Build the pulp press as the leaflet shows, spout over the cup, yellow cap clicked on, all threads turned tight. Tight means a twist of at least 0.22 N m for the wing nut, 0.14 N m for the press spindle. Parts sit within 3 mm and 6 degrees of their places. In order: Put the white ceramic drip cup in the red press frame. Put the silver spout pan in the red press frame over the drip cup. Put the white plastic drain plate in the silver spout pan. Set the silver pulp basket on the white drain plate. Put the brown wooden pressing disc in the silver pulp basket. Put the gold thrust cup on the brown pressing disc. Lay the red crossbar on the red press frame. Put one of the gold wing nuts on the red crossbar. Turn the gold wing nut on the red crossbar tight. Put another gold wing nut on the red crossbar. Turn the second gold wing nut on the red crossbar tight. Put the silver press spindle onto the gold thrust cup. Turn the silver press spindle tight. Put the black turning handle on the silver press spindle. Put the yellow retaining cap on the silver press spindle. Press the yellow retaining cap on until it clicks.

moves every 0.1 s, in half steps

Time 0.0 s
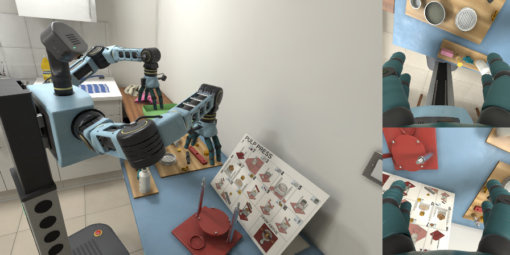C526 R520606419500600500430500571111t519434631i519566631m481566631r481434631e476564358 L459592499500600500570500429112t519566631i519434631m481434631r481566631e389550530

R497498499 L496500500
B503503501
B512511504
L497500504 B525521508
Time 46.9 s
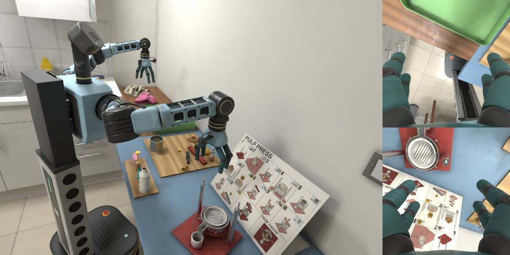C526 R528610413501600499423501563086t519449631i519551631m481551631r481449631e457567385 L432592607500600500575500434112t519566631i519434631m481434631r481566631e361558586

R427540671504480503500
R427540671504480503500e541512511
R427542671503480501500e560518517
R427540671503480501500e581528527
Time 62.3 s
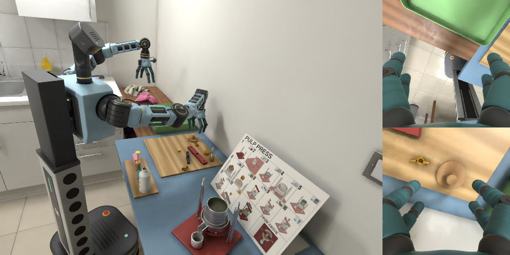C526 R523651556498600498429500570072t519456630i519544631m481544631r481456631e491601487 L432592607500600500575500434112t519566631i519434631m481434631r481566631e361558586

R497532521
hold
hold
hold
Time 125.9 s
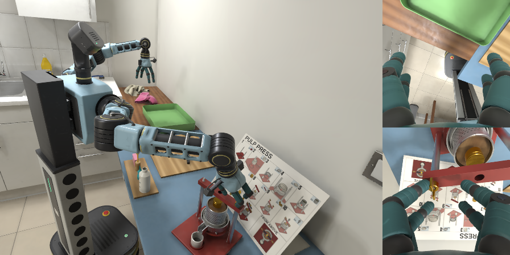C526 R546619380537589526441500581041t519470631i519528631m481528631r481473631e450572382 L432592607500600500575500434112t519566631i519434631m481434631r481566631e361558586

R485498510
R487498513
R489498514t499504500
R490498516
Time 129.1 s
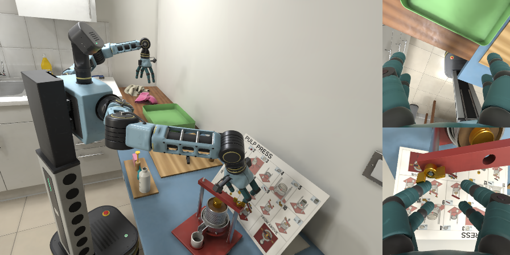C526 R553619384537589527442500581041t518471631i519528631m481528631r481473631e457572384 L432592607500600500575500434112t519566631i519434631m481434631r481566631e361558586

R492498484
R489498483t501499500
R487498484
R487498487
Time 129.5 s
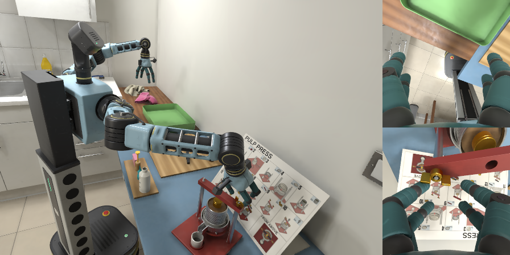C526 R552619382537589527441500581042t519469631i519528631m481528631r481473631e457572384 L432592607500600500575500434112t519566631i519434631m481434631r481566631e361558586

R483498488t500501500e491508496
R482498491
R481498494t500502500
R481498494t500502500
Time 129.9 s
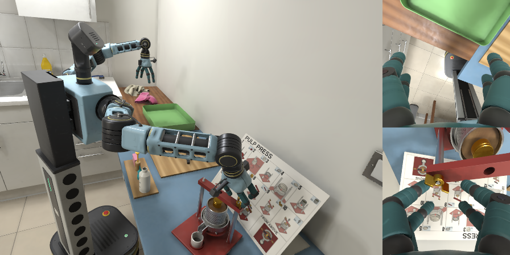C526 R550619380537589526441500581042t519470631i519528631m481528631r481473631e455573383 L432592607500600500575500434112t519566631i519434631m481434631r481566631e361558586

R480498496t500502500
R481498498t500502500
R480498501t500503500
R480498501
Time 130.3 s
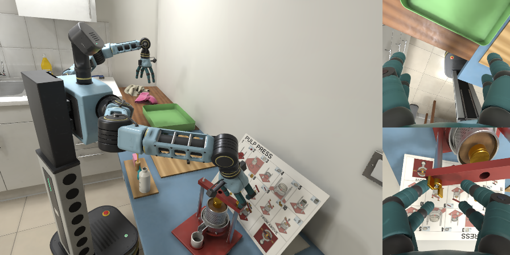C526 R548619380537589526441500581041t519470632i519528631m481528631r481473631e453573383 L432592607500600500575500434112t519566631i519434631m481434631r481566631e361558586

R480498505
R481498507t500504499
R482498509
R483498511
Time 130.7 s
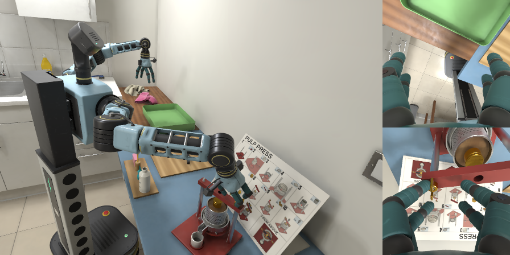C526 R546619380537589526441500581040t518471631i519528631m481528631r481473631e450573382 L432592607500600500575500434112t519566631i519434631m481434631r481566631e361558586

R486498512
R487498515
R490498516
R493498517
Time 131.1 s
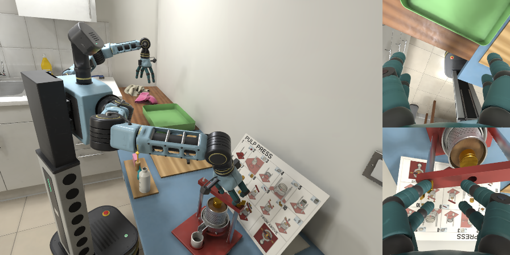C526 R544619382537589526442500581040t518472631i519528631m481528631r481473631e448572382 L432592607500600500575500434112t519566631i519434631m481434631r481566631e361558586

R496498518
R497498517t500503499
R500498518
R502498517
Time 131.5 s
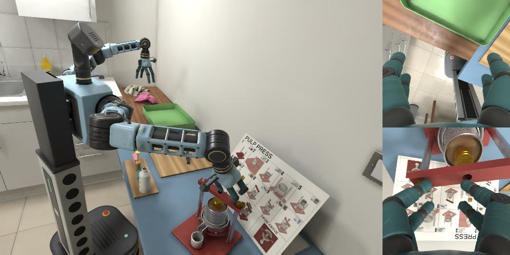C526 R544619384537589526442500581039t519472631i519528631m481528631r481473631e448571382 L432592607500600500575500434112t519566631i519434631m481434631r481566631e361558586

R505498515t500502500
R507498514
R509498513
R509498513
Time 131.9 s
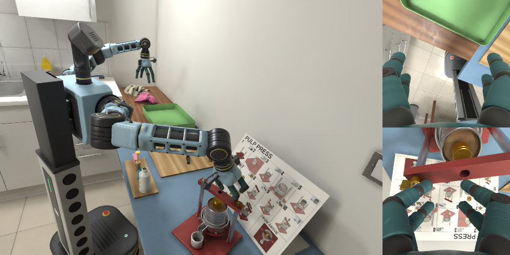C526 R545619387537589526442500581038t519474631i519528631m481528631r481473631e449571382 L432592607500600500575500434112t519566631i519434631m481434631r481566631e361558586

R510498511
R511498508t500500501
R513498507
R514498506t499498500
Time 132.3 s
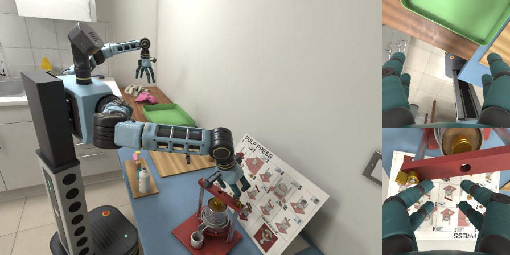C526 R546619388537589526442500581037t519474631i519528631m481528631r481473631e450571383 L432592607500600500575500434112t519566631i519434631m481434631r481566631e361558586

R515500504t499498500
R513500500t499497500
R513498498
R512498496t500497500
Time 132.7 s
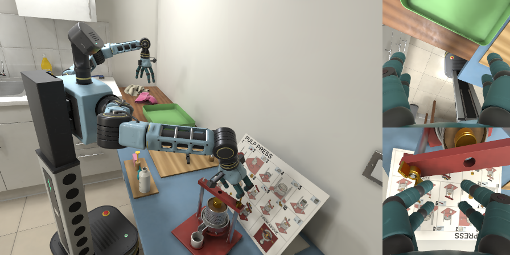C526 R549619389537589526442500581038t518474631i519528631m481528631r481473631e453571383 L432592607500600500575500434112t519566631i519434631m481434631r481566631e362558586

R513498494t500497500
R513500491t500496500
R513500489t500496501
R512500487t500495501
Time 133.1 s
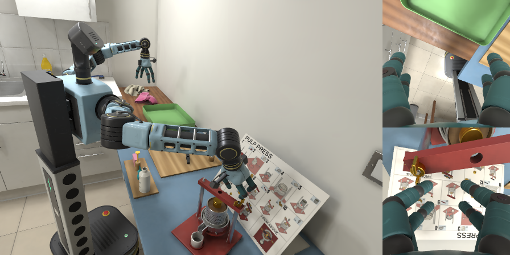C526 R551619388537589526442500581038t518474631i519528631m481528631r481473631e455572384 L432592607500600500575500434112t519566631i519434631m481434631r481566631e361558586

R508500485
R505500484
R503500483
R500500482t500496501
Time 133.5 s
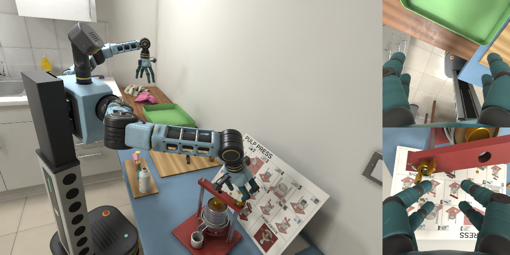C526 R553619386537589526442500581039t518472631i519528631m481528631r481473631e457572384 L432592607500600500575500434112t519566631i519434631m481434631r481566631e361558586

R497500481t500496501
R496500482
R494500483
R492500484
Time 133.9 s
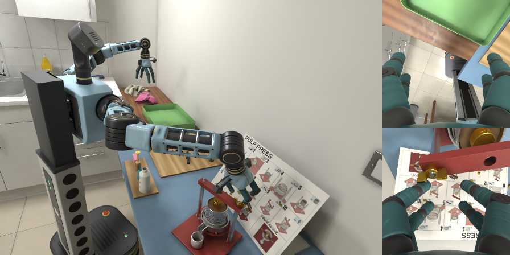C526 R553619384537589527441500581041t518471632i519528631m481528631r481473631e457573384 L432592607500600500575500434112t519566631i519434631m481434631r481566631e361558586

R489500483
R487498484t501499499
R487498487
R485498487
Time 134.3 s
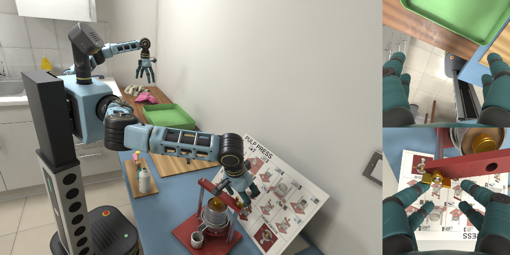C526 R552619381537589526441500581042t519470631i519528631m481528631r481473631e457573384 L432592607500600500575500434112t519566631i519434631m481434631r481566631e361558586

R482498491t500501500
R481498494
R481498494t500502500
R480498496t500502500
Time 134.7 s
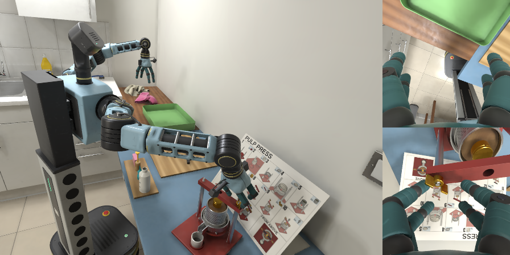C526 R550619380537589526441500581042t519470631i519528631m481528631r481473631e455573383 L432592607500600500575500434112t519566631i519434631m481434631r481566631e361558586

R481498498t500503500
R480498501
R480498501
R483498502t500503499
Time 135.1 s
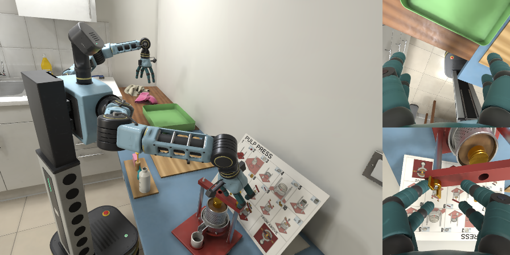C526 R547619380537589526441500581041t518470631i519528631m481528631r481473631e452572383 L432592607500600500575500434112t519566631i519434631m481434631r481566631e361558586

R492498497
R499498494t500504499
R504498491
hold
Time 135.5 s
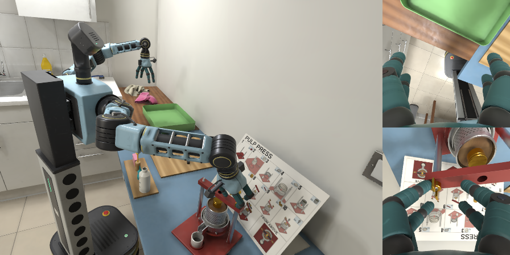C526 R547619379537589527441500581039t518473631i519528631m481528631r481473631e452572383 L432592607500600500575500434112t519566631i519434631m481434631r481566631e361558586

hold
Rt500499500
hold
Rt500498500
hold
R497498499499498503500t500504500i500495500m500495500r500504500
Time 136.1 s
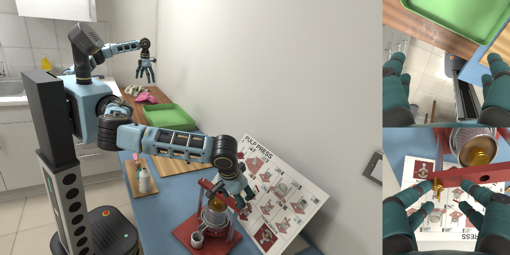C526 R547619378537589526442500581039t518472630i519528631m481528631r481473631e453572383 L432592607500600500575500434112t519566631i519434631m481434631r481566631e361558586

R500498496494498510500
R504500494486496521500i500495500r500504500e546490515
R509504491479494529500t500504500i500495500m500495500r500504500
R513506489473494536500i500495500m500495500r500504500
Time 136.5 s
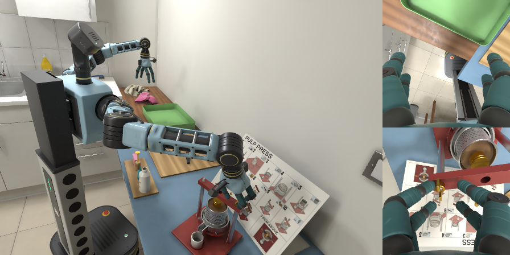C526 R548619378531592523440500580030t518477630i519523631m481523631r481476631e458571385 L432592607500600500575500434112t519566631i519434631m481434631r481566631e361558586

R513508489470492539500t500504500i500495500r500504500
R510508493469494540500t500503500i500495500m500495500r500504500
R505506497470494535500t500503500i500495500m500496500r500504500
R503506501475494530500t500503500i500495500m500496500r500504500
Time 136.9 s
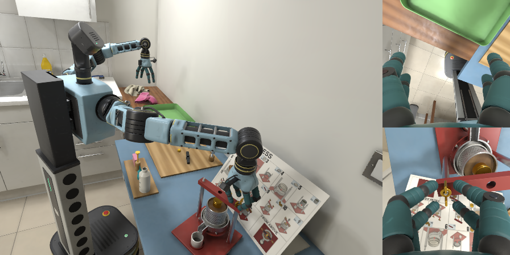C526 R550621376508599508437499578019t518482630i519517631m481517631r481482631e471569391 L432592607500600500575500434112t519566631i519434631m481434631r481566631e361558586

R501502502483496520500t500503500i500495500m500496500r500504500
Rt500503500i500495500m500496500r500504500
R497500499t500503500i500495500m500496500r500504500
Rt500503500i500495500m500496500r500504500
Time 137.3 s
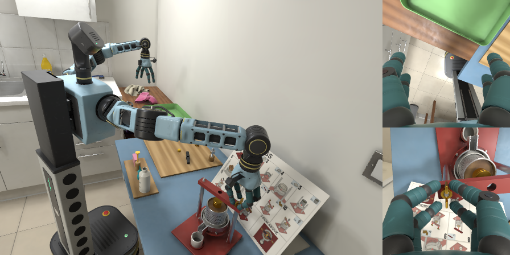C526 R550621376500600501436499577010t518485630i519512631m481513631r481486631e476570394 L432592607500600500575500434112t519566631i519434631m481434631r481566631e361558586

Rt500503500i500495500m500496500r500504500
Rt500498501i500499500m500496500r500504500
Ri500501500m500495501r500504501
Rm500500501r500504500
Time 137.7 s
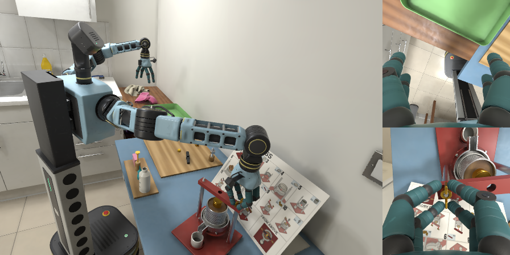C526 R550621376500600500436500577008t518485631i519510632m481509631r481490631e476570394 L432592607500600500575500434112t519566631i519434631m481434631r481566631e361558586

Rm500501499r500505500
Rt500505498i500492497m500492496r500505497
Rt500512495i500481491m500480490r500516491
Rt500519491i500471483m500470482r500526483
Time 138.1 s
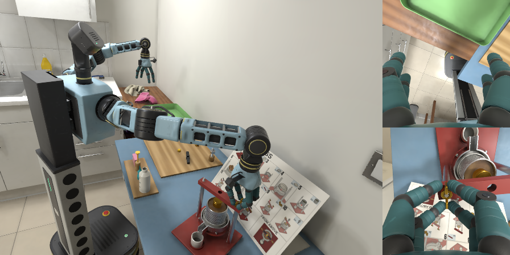C526 R550622376500600500436499577005t518487630i519509631m481509631r481493631e476570394 L432592607500600500575500434112t519566631i519434631m481434631r481566631e361558586

Rt500518490i500469478m500466477r500530479
Rt500516491i500470479r500530479
R497496499499514498500r500530479
R497496499499552498500
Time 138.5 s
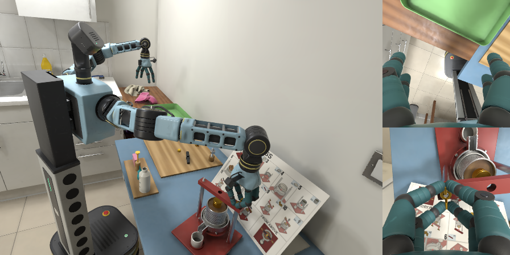C526 R550622376500600500438499579000t518492628i519506630m481507631r481493630e476570394 L432592607500600500575500434112t519566631i519434631m481434631r481566631e361558586

R497496499499586498500
R499496498500592500500
R499496498500580500500
R499496498500566500500e504504503
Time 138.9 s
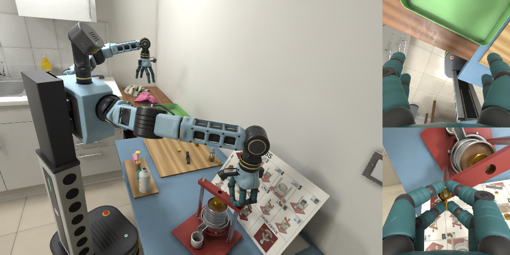C526 R550622376500600501478499597000t518492628i519505630m481507631r481494630e475569395 L432592607500600500575500434112t519566631i519434631m481434631r481566631e361558586

R499496498500558500500
R499496498500554500500
R497496499500554500500
R497496499500552500500
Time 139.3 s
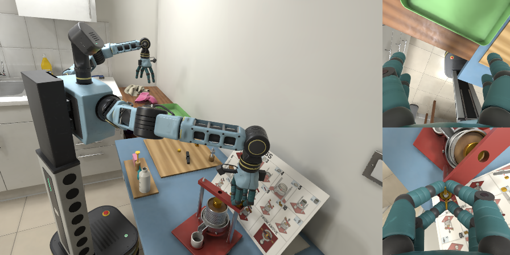C526 R550622376500600501507499600000t518492628i519505630m481507631r481493630e476569395 L432592607500600500575500434112t519566631i519434631m481434631r481566631e361558586

R497496499498554501500
R499496498498554501500
R499496498499554498500
R499496498499552498500
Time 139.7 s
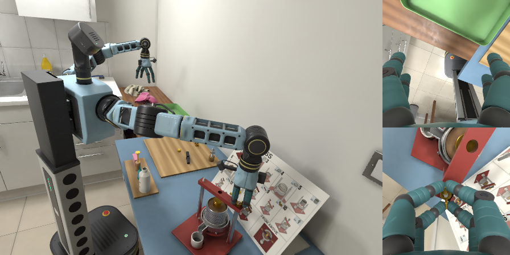C526 R550622376500600500531500595000t518491628i519505630m481507631r481494630e476568395 L432592607500600500575500434112t519566631i519434631m481434631r481566631e361558586

R499496498499552498500
R499496498500554500500
R499496498500554500500t500516492i500472480
R498496496500554500500
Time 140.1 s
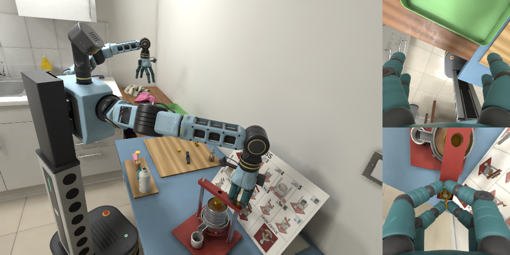C526 R550622376500600500558500581000t518490629i519504630m481507631r481494630e476567395 L432592607500600500575500434112t519566631i519434631m481434631r481566631e361558586

R498496496500552500500
R498496496500542500500i500473481
R498496496500532500500
R497498499500492500500
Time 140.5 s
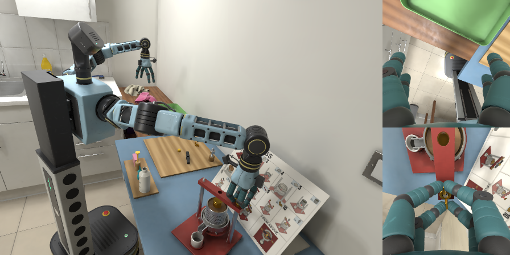C526 R550622376500600500573500569000t518489629i519503629m481508631r481494630e476567396 L432592607500600500575500434112t519566631i519434631m481434631r481566631e361558586

Rt501519491i500475483r500529480
hold
hold
Rt500517491i500473480r500530479
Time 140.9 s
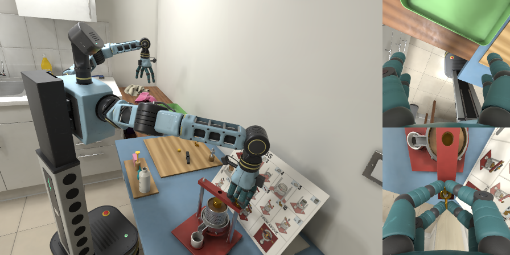C526 R550622376500600500568500574000t519491629i519505630m481507631r481494630e476567396 L432592607500600500575500434112t519566631i519434631m481434631r481566631e361558586

hold
Re500512496
hold
Rt500511495i500481489m500477487r500521488e500522491
Rt500503499i500495498m500494498r500505498
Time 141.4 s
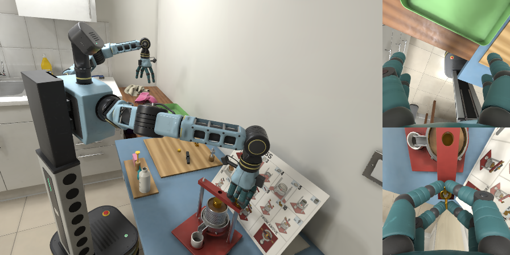C526 R550622376500600500568500574000t519491629i519505630m481507631r481494630e476568395 L432592607500600500575500434112t519566631i519434631m481434631r481566631e361558586

Rt500498500i500501500m500502500r500498500
Rt500497500i500503500m500504500r500497500
Rt500493500i500509499m500509499r500491499
Rt500485501i500518500m500516499r500484500
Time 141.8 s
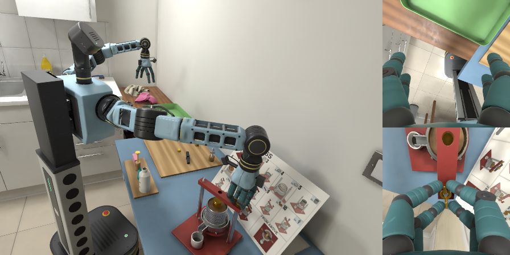C526 R550622376500600500568500574006t519487629i519509630m481512631r481489630e476570394 L432592607500600500575500434112t519566631i519434631m481434631r481566631e361558586

Rt500489501i500515500m500512499r500487500
Rt500496501i500509500m500507500
Rt500500501i500503500r500498500
hold
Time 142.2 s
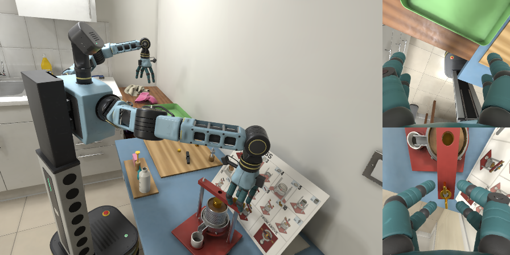C526 R550622376500600500568500574029t519477631i519523631m481523631r481477631e476569394 L432592607500600500575500434112t519566631i519434631m481434631r481566631e361558586

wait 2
R496490502500498500500
R496468509500496500500
R493448530500488500500
R487446576500468500500
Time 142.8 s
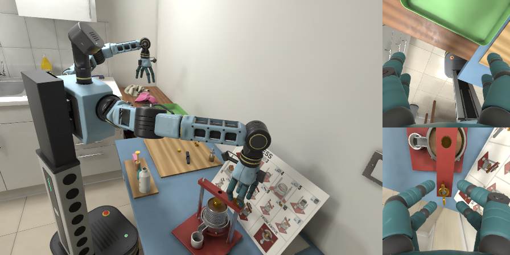C526 R550617378500600500565500576029t519477631i519523631m481523631r481477631e475568395 L432592607500600500575500434112t519566631i519434631m481434631r481566631e361558586

R479456623500450500500
R473472657500434500500
R470486674502428499500
R469494679503424501500
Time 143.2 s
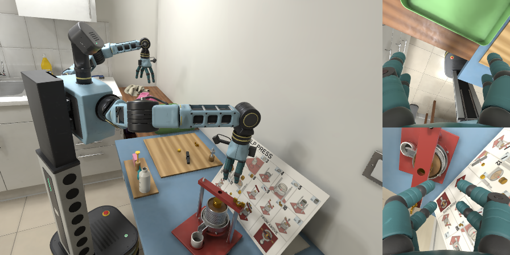C526 R547613401500600499537501593029t519477631i519523631m481523631r481477631e470563393 L432592607500600500575500434112t519566631i519434631m481434631r481566631e361558586

R468498682503424501500
R469500683503422501500
R469502683503422501500
R469506683503420501500
